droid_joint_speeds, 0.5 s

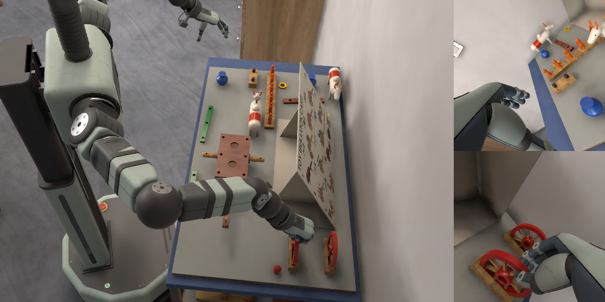R joints 127 67 34 95 40 14 -49, 530 -457 111, 0 0 -100, 95 -31 0, 6, tips 13 30 104, 20 48 105, 5 48 105, -9 35 49. L joints 143 79 41 124 54 16 -55, 467 334 183, 8 0 -100, -99 7 -8, 81, tips 13 10 103, 18 -89 104, 3 -90 105, -11 -90 102. Torso joints 737. Base. Camera 207 -950 1171, 15 60 -78, 97 -23 2

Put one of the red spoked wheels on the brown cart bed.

[0.11, 0.02, 0.01, 0.03, 0.11, -0.03, 0.00, 1.00, 0.000, 0.000, 0.000, 0.000, 0.000, 0.000, 0.000, 0.000, 0.000, 0.000, 0.002, -0.003, 0.00, 0.00, 0.00, 0.00, 0.00, 0.00, 0.00, 0.00, 0.000, 0.000, 0.000, 0.000, 0.000, 0.000, 0.000, 0.000, 0.000, 0.000, 0.000, 0.000, 0.000, 0.000, 0.000, 0.000]
